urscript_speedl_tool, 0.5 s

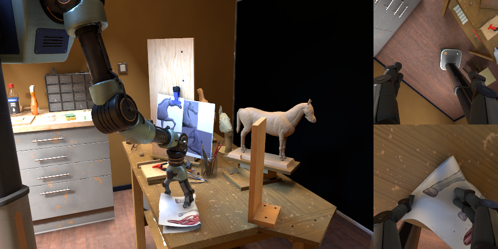R -41 557 997, 2 100 -1, 78 -2 -63, 74, tips 0 -48 145, 12 43 147, -12 42 146. L -688 -24 1292, 0 100 0, 90 0 -43, 126, tips 0 75 145, 12 -74 147, -12 -74 147. Camera 1353, 0 25 97, 100 1 0

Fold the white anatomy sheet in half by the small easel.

speedl(in_tool([-0.001, 0.000, 0.001, 0.02, -0.01, 0.00]), a=5) # right
rq_move(142) # right
set_thumb([0.000, -0.010, -0.001]) # right
set_index([0.000, 0.005, 0.000]) # right
set_middle([0.000, 0.006, 0.000]) # right
speedl(in_tool([0.001, 0.000, 0.000, 0.00, 0.00, 0.00]), a=5) # left
rq_move(0) # left
set_thumb([0.000, 0.000, 0.000]) # left
set_index([0.000, 0.000, 0.000]) # left
set_middle([0.000, 0.000, 0.000]) # left
